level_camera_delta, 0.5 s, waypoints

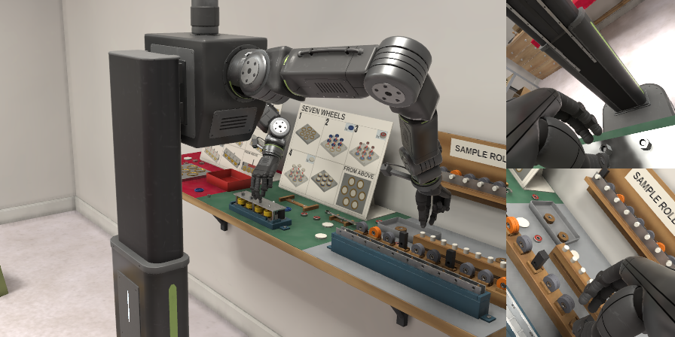R 397 489 1331, 0 100 0, 60 0 80, 16, tips 12 25 104, 20 54 105, 5 54 106, -8 33 55, -18 33 50. L 25 561 1744, 0 100 0, 46 0 89, 18, tips 13 -23 104, 20 -55 105, 5 -54 105, -8 -34 55, -18 -33 50. Base. Camera 640, 0 27 96, 100 -1 0

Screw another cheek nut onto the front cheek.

R500500500500500500501t500500500i500500500m500500500r500500500l500500500 L500504501500369500499t500501500i500500500m500500500r500500500l501500499 B500500500
